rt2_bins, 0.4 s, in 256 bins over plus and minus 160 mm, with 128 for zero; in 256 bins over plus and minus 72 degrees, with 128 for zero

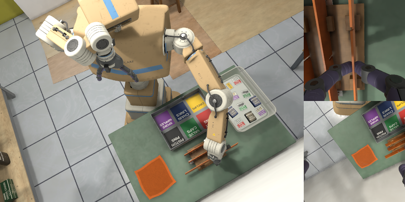R 254 44 618, 9 0 -100, 0 100 0, 126, tips 0 -74 146, 0 74 147. L 440 454 65, 0 0 -100, 83 56 0, 0, tips 0 6 145, 0 -7 146. Base. Camera 658 331 1440, -36 -16 -92, -10 99 -13

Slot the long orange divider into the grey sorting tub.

0 128 128 128 128 128 128 0 128 128 128 128 128 128 101 110 169 128 128 128 255 128 128 128 128 128 128 128 128 128
